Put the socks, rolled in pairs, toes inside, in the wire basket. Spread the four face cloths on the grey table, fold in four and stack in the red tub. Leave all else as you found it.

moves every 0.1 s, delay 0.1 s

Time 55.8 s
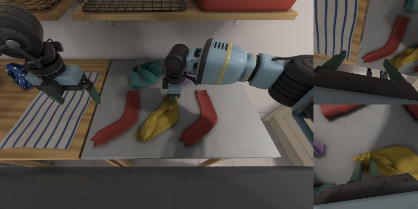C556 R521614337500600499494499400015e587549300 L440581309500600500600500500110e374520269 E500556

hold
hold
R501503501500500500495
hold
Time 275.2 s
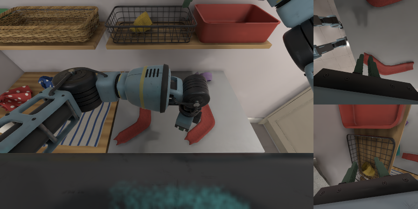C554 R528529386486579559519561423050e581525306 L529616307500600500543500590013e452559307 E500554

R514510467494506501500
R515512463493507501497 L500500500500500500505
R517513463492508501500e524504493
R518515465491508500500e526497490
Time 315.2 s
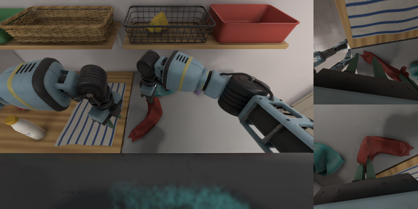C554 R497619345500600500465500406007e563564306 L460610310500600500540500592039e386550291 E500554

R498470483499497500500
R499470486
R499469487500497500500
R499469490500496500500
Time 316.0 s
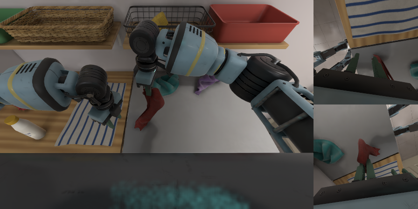C554 R496591334500600500476500403007e568550309 L461610310500600500540500592039e386550291 E500554

R503468495500490500500e503471500
R504469496499490500500e504470499
R504469497499490500500e503469498
R504471499500490500500e502474498
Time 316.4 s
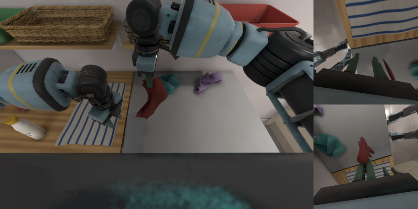C554 R498576332500600500490500401007e570537309 L460610310500600500540500592039e386550291 E500554

R504471500500490500500e502475497
R505469503500488500500e502473495
R507468505500488500500e501475495
R508469506499487499500e501474493
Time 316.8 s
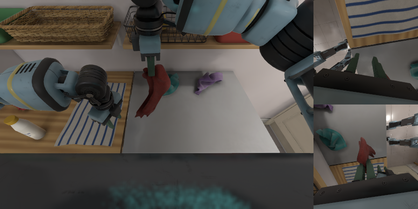C554 R500563331500600500507500400007e571524307 L461610310500600500540500592039e386550291 E500554

R509471507499487499500e500476493
R507472507500489500500e500479493
R507478507500490500500e500480493
R505485505500493500500
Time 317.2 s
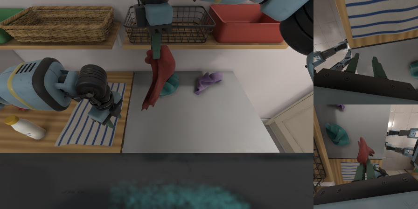C554 R503549334500600499525499403007e571514304 L460610310500600500540500592039e386550291 E500554

R503489503500496500500
R502495502500498500500
hold
hold
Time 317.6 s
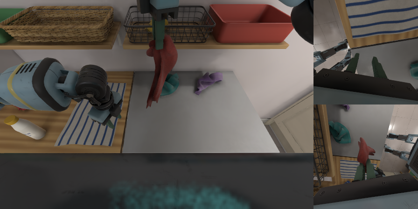C554 R505544336500600499533499406007e571510303 L460610310500600500540500592039e386550291 E500554

hold
hold
hold
hold
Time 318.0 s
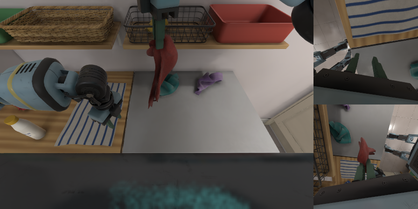C554 R505544336500600499533499405007e571510303 L460610310500600500540500592039e386550291 E500554

hold
R500500500500499500500
hold
hold
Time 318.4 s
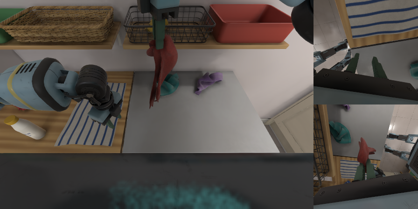C554 R505544336500600500533499406007e571510303 L460610310500600500540500592039e386550291 E500554

R500500500500502500500
R501500501500505500500
R502500501500508500500
R503499501500511500500
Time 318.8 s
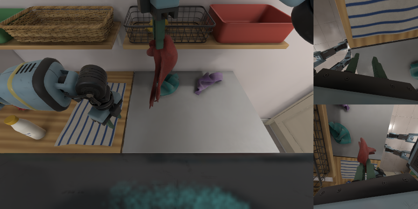C554 R505544336500600499530499405007e571510303 L460610310500600500540500592039e386550291 E500554

R504499502501514500500
R504499502501516500500
R505499502500517500500e503495498
R505499503500517500500
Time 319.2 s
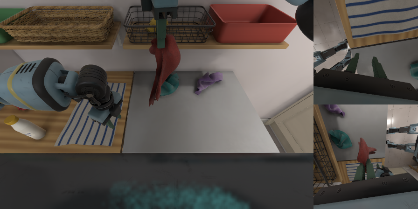C554 R507544337500600500510500400007e572510303 L460610310500600500540500592039e386550291 E500554

R504499503500517500500
R504500502500517500500
R504500502501515500500
R504499502501512500500
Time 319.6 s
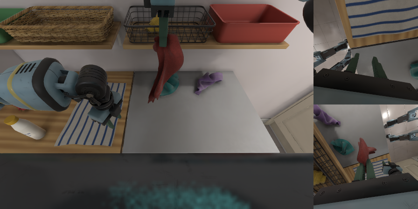C554 R509543338500600500483500401006e573508302 L460610310500600500540500592039e386550291 E500554

R503499501500509500500
R501500500500506500500
R500500500
hold
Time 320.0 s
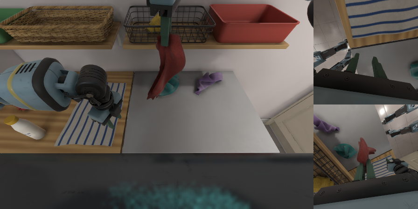C554 R510543338500600500469500405006e574508302 L460610310500600500540500592039e386550291 E500554

hold
hold
hold
L502501503501502499500
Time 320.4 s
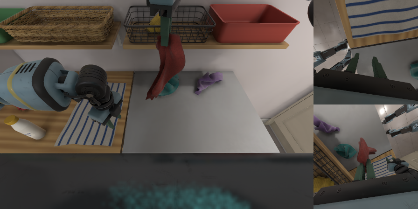C554 R510543338500600501469501405006e574508302 L460610310500600500540500592039e386550291 E500554

L504502507503505497500
L506503510505509495500e497496498
L508503513507512494500e496493498
L510502517510515493500e496494497
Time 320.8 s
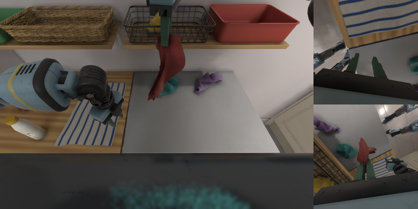C554 R510543338500600501469501405006e574508302 L462611312504600504547495588039e386550290 E500554

L511502521512518492500e495495496
L512501523515521492500e494493495
L512499524517524492500e494493495
L514495525520527493500e492494494
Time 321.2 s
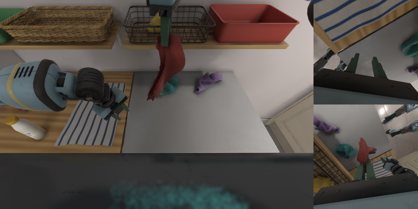C554 R510543338500600501469501405006e574508302 L467612321518597518567474570039e384547289 E500554

L514493524522529494500e493493494
L513490522524530495500e493491493
L512489519526531496500e492492493
L512487515528532498500e492493493
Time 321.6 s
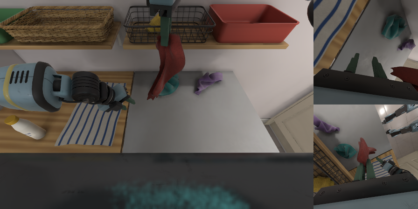C554 R510543338500600501469501405006e574508302 L473609332539585536584451523039e381544287 E500554

L511485511529531499500e493494493
L510483507529530499500e493493492
L509486502528529500500
L508485498527527501500
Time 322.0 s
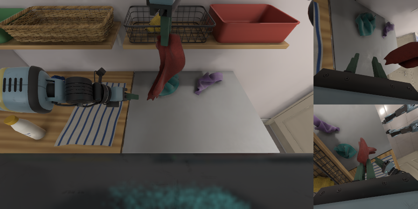C554 R510543338500600501469501405006e574508302 L478603337561566544579453461039e378541283 E500554

L506487494525524501500
L504488492523522501500
L503490491521519501500
L502492492518516500500
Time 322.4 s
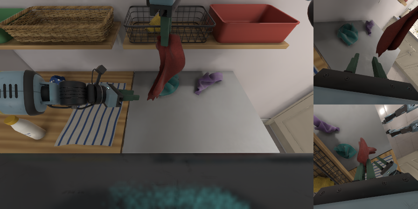C554 R510543338500600501469501405006e574508302 L481597335577550540556478420039e376538281 E500554

L501494492514513500500
L500495494510509500500
L501497496506506500500
L500500498503503500500
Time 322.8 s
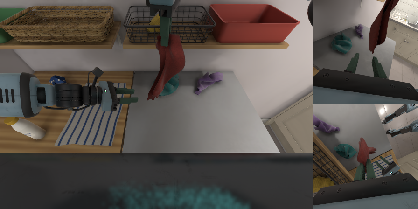C554 R510543338500600501469501405006e574508302 L481594331584542534539498408039e374537279 E500554

L500500500
hold
hold
L501499499500500500509
